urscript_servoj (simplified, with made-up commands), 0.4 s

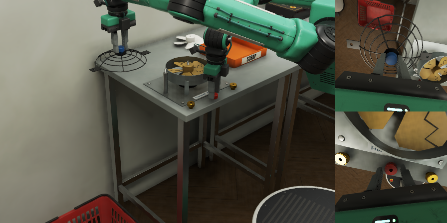R joints 94 -13 -102 86 -86 78 -93, 425 224 24, 0 0 -100, 19 -98 0, 42. L joints -59 139 50 70 119 -82 6, 702 401 187, -1 0 -100, -22 -97 1, 27. Torso joints 590. Base. Camera -287 1439 789, 52 -68 -52, -80 -60 0
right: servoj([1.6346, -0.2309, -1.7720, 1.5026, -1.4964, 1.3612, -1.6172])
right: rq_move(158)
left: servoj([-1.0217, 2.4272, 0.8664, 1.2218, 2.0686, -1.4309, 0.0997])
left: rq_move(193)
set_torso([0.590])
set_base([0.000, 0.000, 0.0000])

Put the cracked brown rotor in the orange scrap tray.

right: servoj([1.7284, -0.2116, -1.6673, 1.4996, -1.4098, 1.4551, -1.6426])
right: rq_move(128)
left: rq_move(255)
set_base([0.000, 0.000, 0.0002])
